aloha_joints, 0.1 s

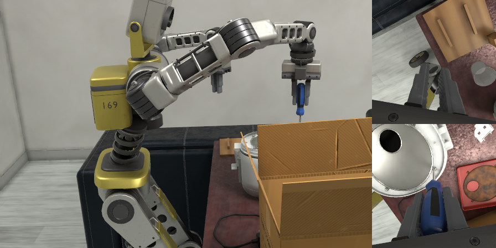R joints 124 15 -122 73 -51 82 155, 502 -81 323, -2 1 -100, 95 -32 -3, 24. L joints 96 96 -87 127 96 -98 74, 290 391 243, -1 0 -100, 69 -73 0, 15. Torso joints 396. Base. Camera 128 -1618 817, 1 94 -33, 100 -4 -7
[1.682, 1.680, -1.513, 2.215, 1.667, -1.718, 1.300, 0.13, 2.159, 0.253, -2.126, 1.282, -0.884, 1.426, 2.703, 0.22, 0.396, 0.000, 0.000, 0.000]

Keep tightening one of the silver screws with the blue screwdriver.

[1.682, 1.677, -1.513, 2.212, 1.668, -1.719, 1.300, 0.13, 2.155, 0.257, -2.133, 1.294, -0.889, 1.409, 2.717, 0.00, 0.395, 0.000, 0.000, 0.000]
